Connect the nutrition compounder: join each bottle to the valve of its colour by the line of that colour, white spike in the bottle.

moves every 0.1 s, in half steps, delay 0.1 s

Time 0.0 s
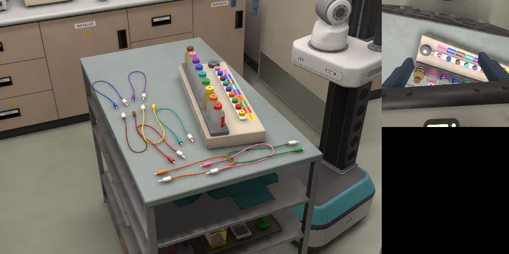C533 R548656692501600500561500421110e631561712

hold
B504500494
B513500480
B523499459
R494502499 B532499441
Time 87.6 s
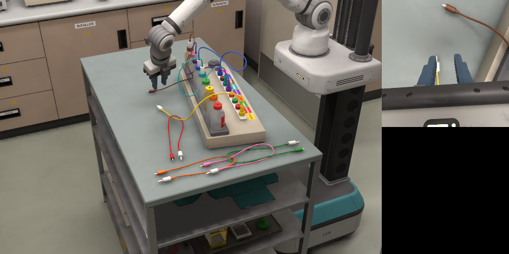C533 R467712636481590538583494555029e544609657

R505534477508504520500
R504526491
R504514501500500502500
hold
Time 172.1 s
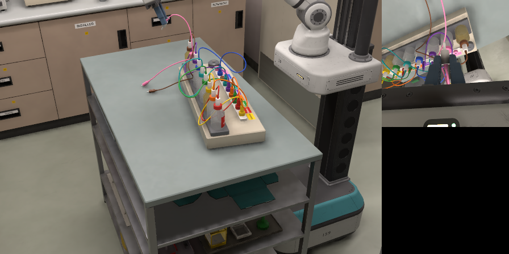C533 R479664681549587493515500599013e540597695

R569568494491500447500
R546578496493500464500
R533568497498500481500
R528548496499500494500
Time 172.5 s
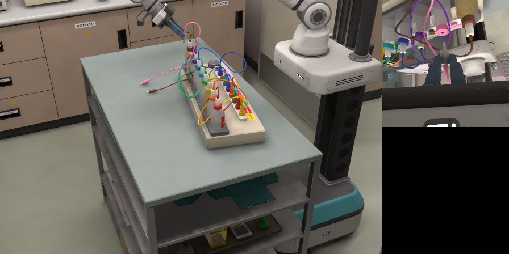C533 R493679680576565489515500599013e534605695

R528520496
R526500495
R515494497
R506498499
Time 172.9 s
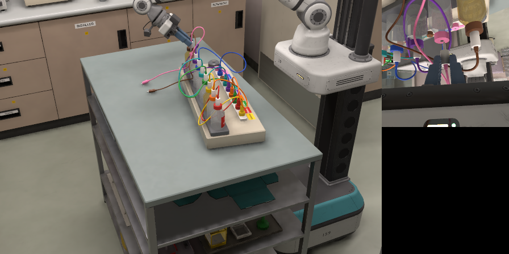C533 R498683679576564489515500599013e536602695

hold
R500500500
hold
hold
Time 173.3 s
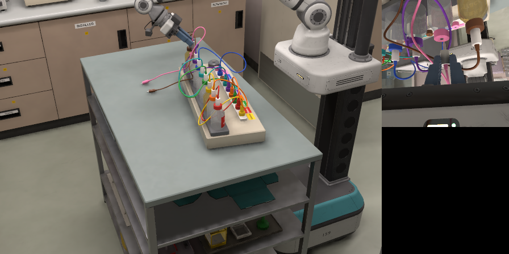C533 R498682679576564489515500599013e536602695

hold
hold
hold
hold
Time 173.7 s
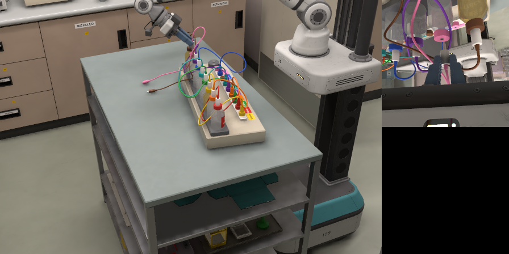C533 R498683679576564489515500599013e536602695

hold
hold
hold
hold
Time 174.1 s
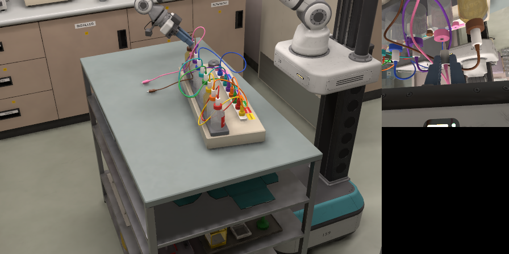C533 R498683679576564489515500599013e536602695

hold
hold
hold
hold
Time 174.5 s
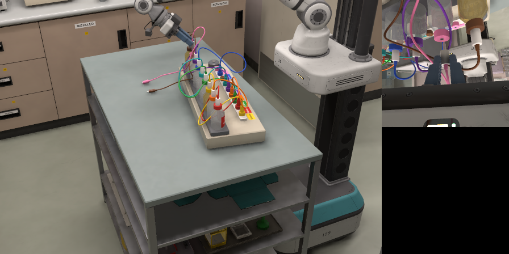C533 R498683679576564489515500599013e536602695

hold
hold
hold
hold
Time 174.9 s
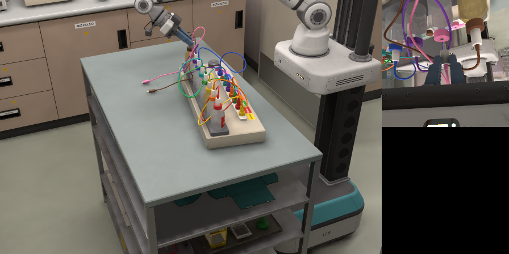C533 R498683679576564489515500599013e536602695

hold
R503502497499500496500
R504506493499500494500
R501506494499500496500
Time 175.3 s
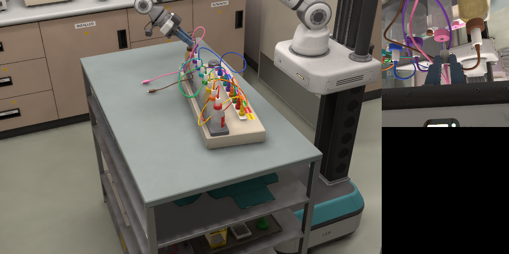C533 R499683679577562488515500599013e535603694

R500506498
R502510500
R500516500
R500522500
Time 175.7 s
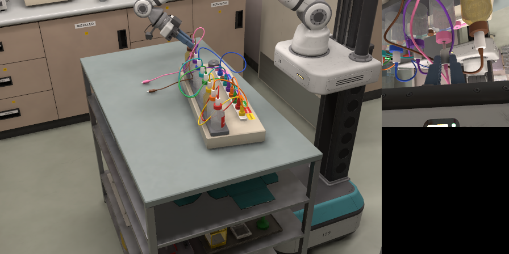C533 R499685678578561488515500599013e534605694

R500526500
R500528500
R500530500
hold
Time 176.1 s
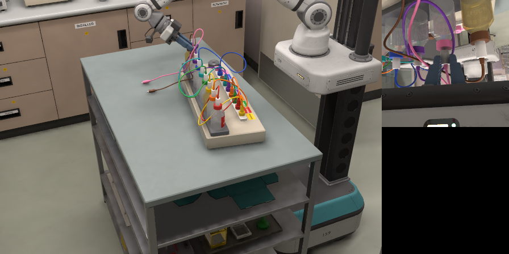C533 R499688678579561488515500599014e533607694

R500520500
hold
hold
R502510500502500502500
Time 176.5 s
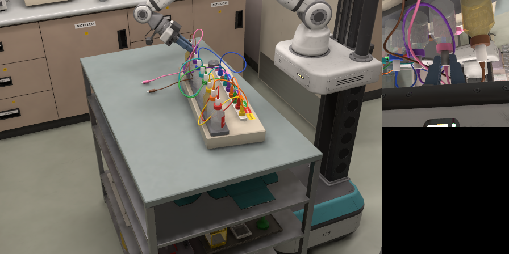C533 R499689678579560488515500599013e532607694

R502502500500500500510
R502502500500500500507
hold
R502500500
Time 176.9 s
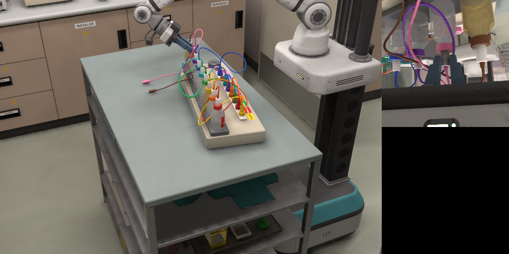C533 R499689678579560488515500599020e533607694

R496494501
R479476504502500509500
R454460506504500519500
R426458513506498538500
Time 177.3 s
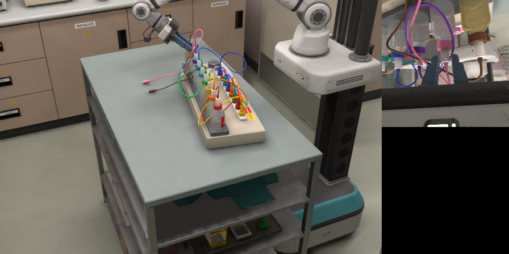C533 R494684679575565489515500599020e533606695

R404476516508498557509
R401518516510498570500
R407562513513496574500
R412586512513494574500
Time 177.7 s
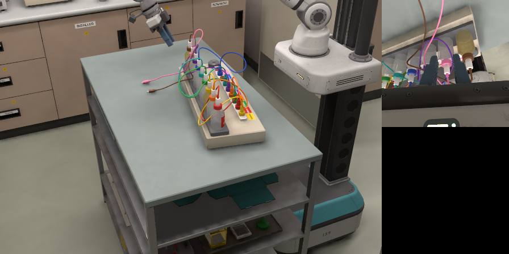C533 R471690682530595497512499599029e538599694

R414590512509490573500
R419586513507488571500
R428578513505490564500
R443566510501490551500
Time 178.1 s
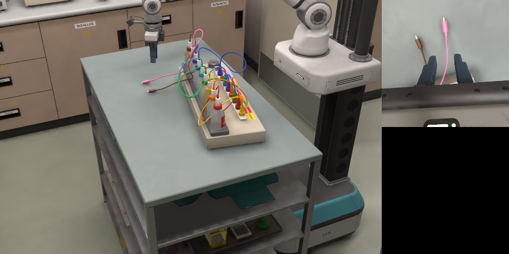C533 R454708685482598502505499600029e541596694

R457556509500490539500
R476544507501494525500
R491534504501498513500
R498518500
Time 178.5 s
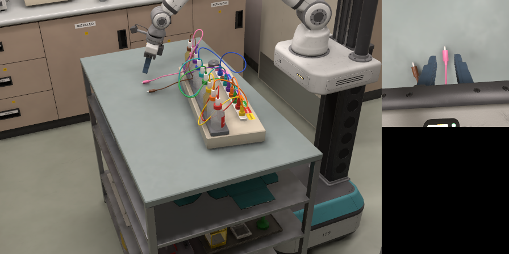C533 R449716686467594501501499600029e538599694

R500508500500500502500
hold
R502500500
R502502500500500498500
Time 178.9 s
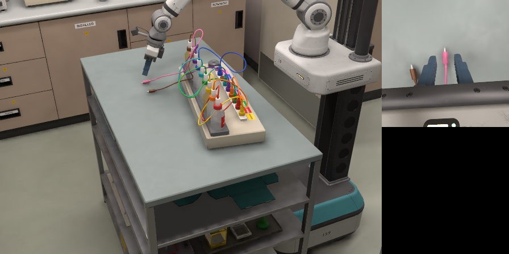C533 R449717686466594501501500600029e538599694

R502524498499500494500
R502546498499500487500
R500548500500500490500
R500534500
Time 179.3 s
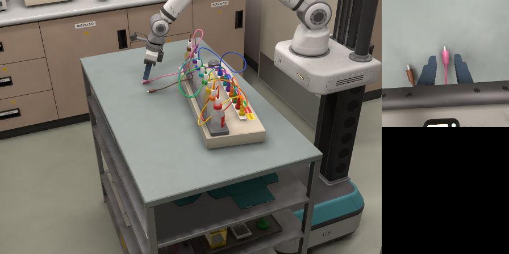C533 R450725686473596501502500600029e534605694

R502520498500500498500
R502510500500500498470
R500506500
hold
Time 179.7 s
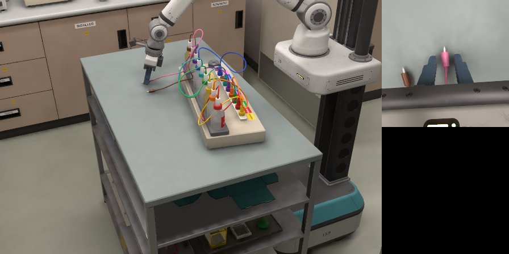C533 R450728686474596501501499600027e533607693

hold
hold
hold
R502494500498502500500
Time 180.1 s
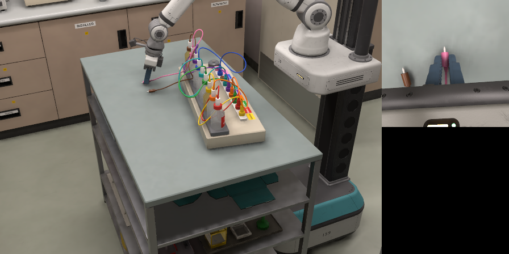C533 R450728686474596501501499600011e533607693

R505468503498504500500
R512438511497508495500
R536420530489520485500
R561416548481532475500
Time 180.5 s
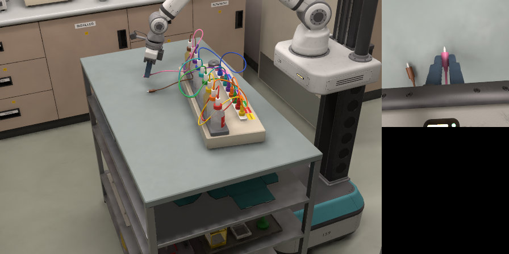C533 R453716689478598499510503599011e538599696

R577420561476538470500
R585426563474538468500
R589432562472538467500
R589432560472536469500
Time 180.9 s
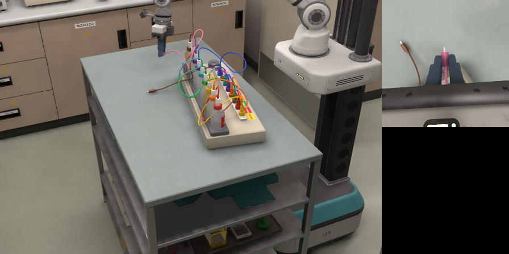C533 R473698703500598481543517588011e548588707

R593432555472534469500
R598430548472534469500
R602432540469534471500
R602440530467534471500
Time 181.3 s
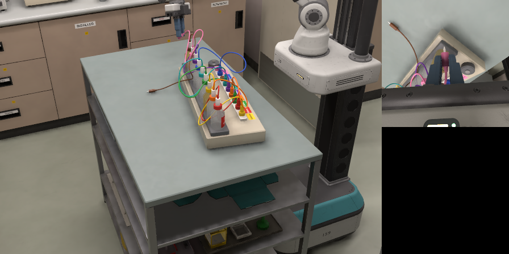C533 R491685712511592461565523572011e561579717

R598474490464536466500
R591510446463534461500
R577536418465532462500
R564550409466530466500
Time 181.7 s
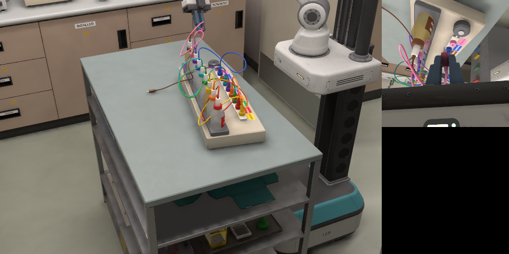C533 R513686701520572433588516544011e565577720

R554558411468530467500
R546558420470530467500
R534556438475524472500
R523550458482518480500
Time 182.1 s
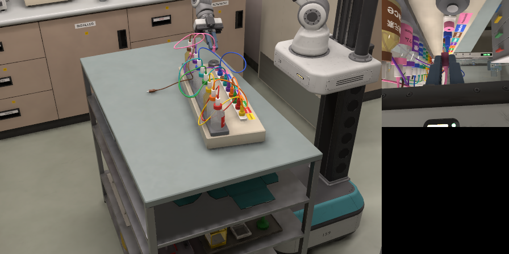C533 R521697686519554418597503525011e555584722

R513540478492510490500
R505528495
R500514500
R500506502500500500500
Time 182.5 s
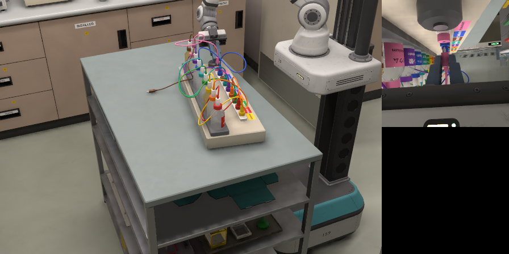C533 R523703684517550415598500520011e550589723

hold
hold
R501502496
R502504492498500500500
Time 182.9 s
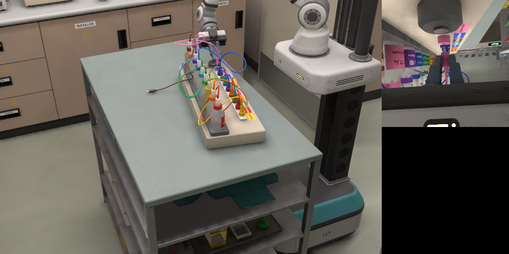C533 R523704683518550415598500520011e550589723

R502506492
R500506498
R500508500
R500510500
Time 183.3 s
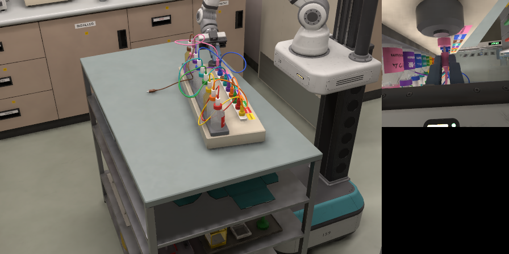C533 R523705683518548414598500520011e548591723

R500516500
R500522500
R500526500
R500528498
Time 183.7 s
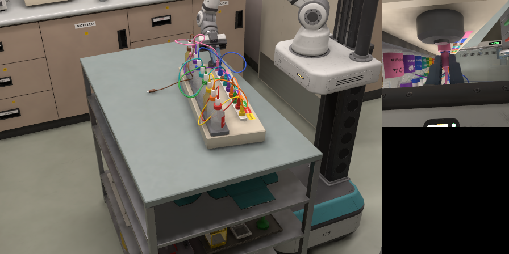C533 R523708683518547413598500520012e546593724

R500524498
hold
hold
hold
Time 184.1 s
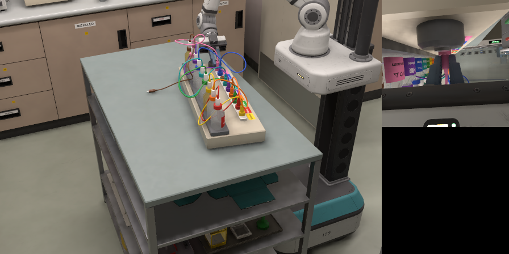C533 R523708683518546413598500520011e545594724

R500510500504500501500
R500502500500500500510
hold
hold
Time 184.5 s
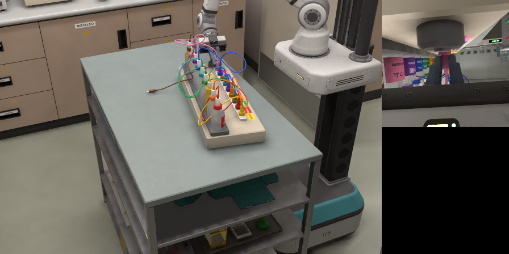C533 R523708683518545413598499520021e545595725

hold
R499500504500500500500
R495490522
R492476545
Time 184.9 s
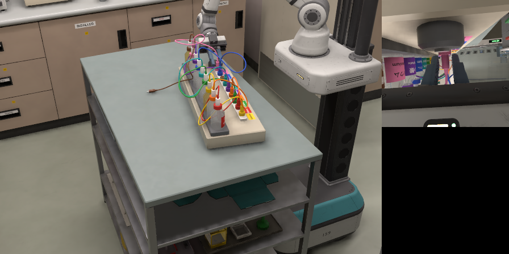C533 R522707686518545413598500520021e546594726

R489460569
R484452585502500500509
R485448581
R487450569
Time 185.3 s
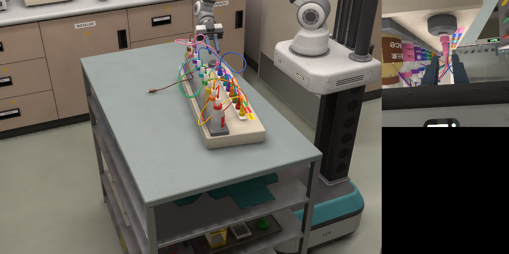C533 R519696703517546413598500520030e552590733

R490456555
R493462543
R494472529
R496482518
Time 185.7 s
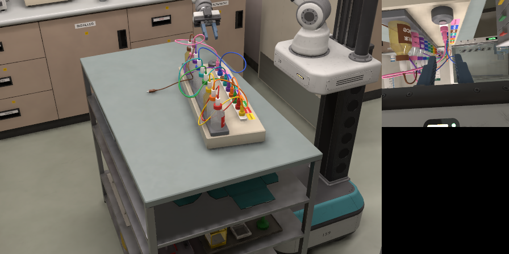C533 R517689711518546413598500520030e557588736

R498492508
hold
hold
B499500500
B493500500
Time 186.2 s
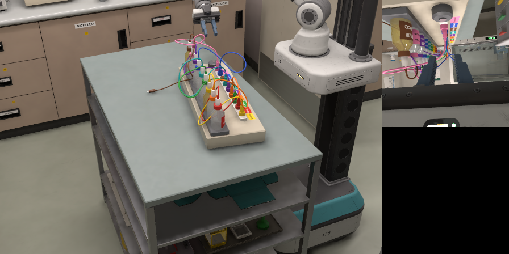C533 R517688712518546413598500520030e557588736

B481500500
R503498503 B469500500
R505498503500500500500 B461500500
B458500500
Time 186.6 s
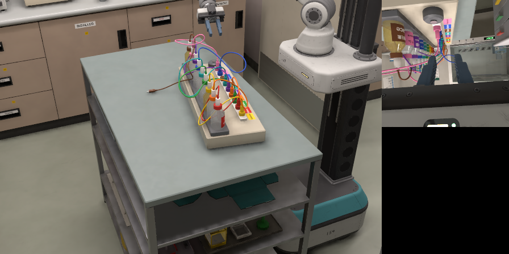C533 R526688716518546413598500520030e569588741

B459500500
B465500500
B475500500
B488500500
